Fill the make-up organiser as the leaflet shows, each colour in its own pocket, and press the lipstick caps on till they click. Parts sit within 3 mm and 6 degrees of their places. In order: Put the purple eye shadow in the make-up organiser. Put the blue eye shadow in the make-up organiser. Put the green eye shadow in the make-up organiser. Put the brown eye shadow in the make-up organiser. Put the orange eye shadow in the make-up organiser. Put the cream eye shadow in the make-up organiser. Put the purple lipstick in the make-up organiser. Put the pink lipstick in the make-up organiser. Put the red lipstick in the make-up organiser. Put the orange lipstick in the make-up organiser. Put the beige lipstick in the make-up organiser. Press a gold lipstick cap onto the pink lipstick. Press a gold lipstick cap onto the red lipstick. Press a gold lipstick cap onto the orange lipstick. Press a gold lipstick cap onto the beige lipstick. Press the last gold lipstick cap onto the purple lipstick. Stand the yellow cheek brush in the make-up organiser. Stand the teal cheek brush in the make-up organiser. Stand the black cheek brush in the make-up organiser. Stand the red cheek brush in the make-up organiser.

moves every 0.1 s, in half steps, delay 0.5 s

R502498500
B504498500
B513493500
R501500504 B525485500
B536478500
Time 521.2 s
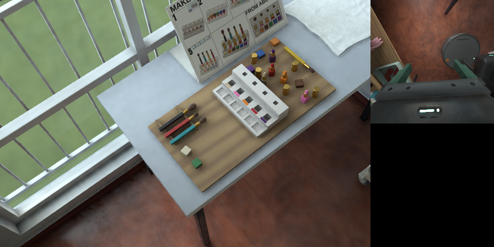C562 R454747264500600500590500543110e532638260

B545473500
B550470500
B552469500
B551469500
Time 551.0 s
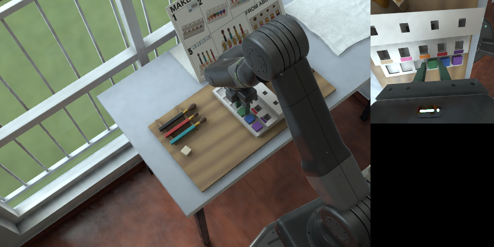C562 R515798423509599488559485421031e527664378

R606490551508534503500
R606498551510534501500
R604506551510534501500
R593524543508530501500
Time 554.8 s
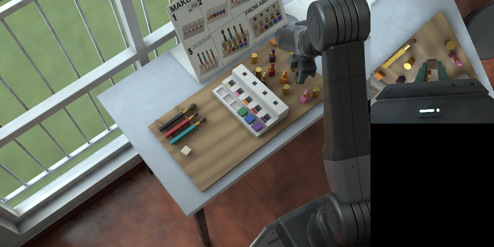C562 R561793447500600500512500401025e556662389

R396494463490470497500
R396506461492470497500
R398518461492470499500
R410534467492474499500
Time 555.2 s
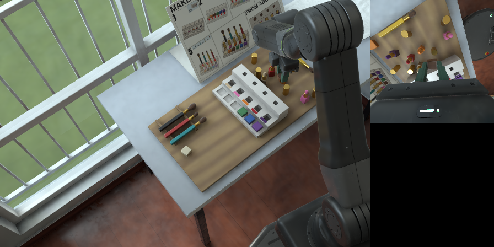C562 R542784440503600495531494405025e546657381

R429548474494478499500
R458552484496486499500
R485548492
R498536498
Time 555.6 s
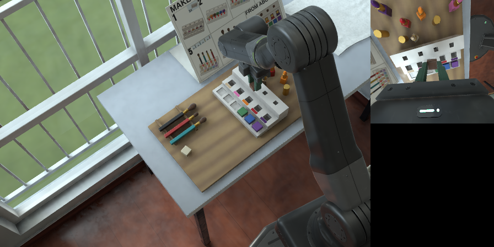C562 R519785433507599490551488415025e534660377

R502522498
R502510498
R502506498
hold
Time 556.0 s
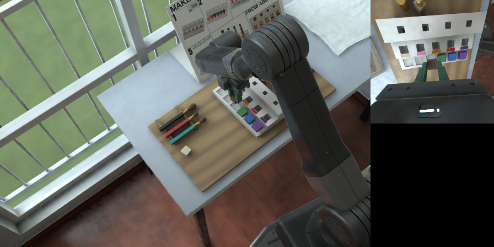C562 R509796429510599487560484422025e524667380

hold
hold
R500500500
R500502498
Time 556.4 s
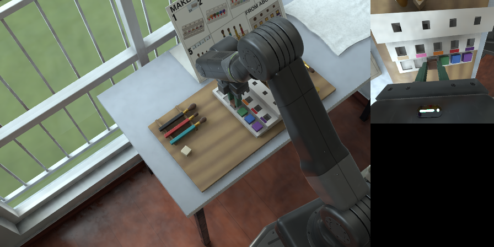C562 R509799429509599487560484422025e523669382

R500506498
R500508498
R500508498
R502506498
R502506498
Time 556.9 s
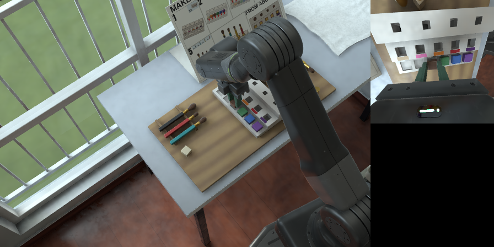C562 R509800429510599487560484422025e523669382

hold
hold
R500500500502500500510
R500500500502500500506
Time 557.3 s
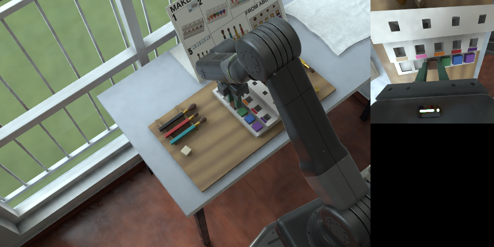C562 R509802429509599487560484422025e523671382

hold
hold
hold
R502498498
hold
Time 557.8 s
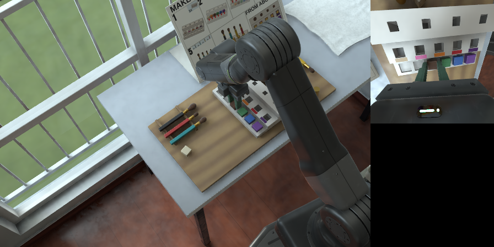C562 R509802429510599488560485421025e522671383

hold
R500482502
R503464508500500502505
R514448530
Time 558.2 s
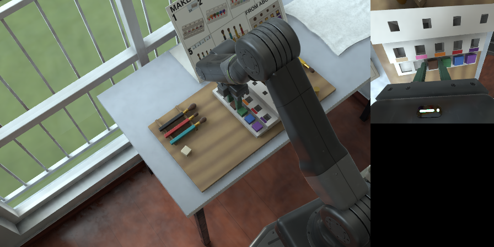C562 R509802429510599488560485421031e522671383

R527442554502502502500
R540450574504502503500
R549462584506502503500
R556474589506502503500
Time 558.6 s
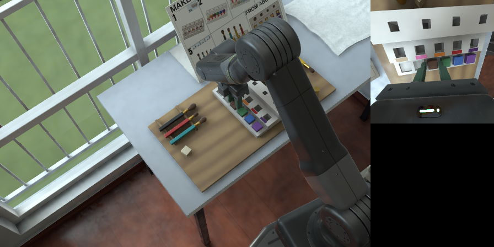C562 R509800430509599488560485421031e524669382

R558480591506502503500
R558490593505502505500
R558496591505502505500
R560502591506504503500
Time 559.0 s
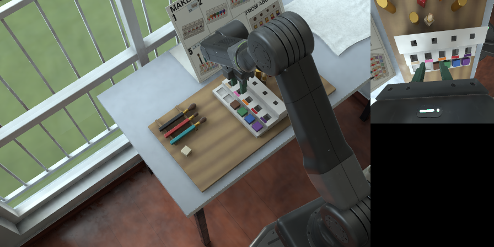C562 R515789442507599490559487421036e532667385

R560506591506504503500
R558514589506502503500
R556522587506502503500
R552534578506502503500
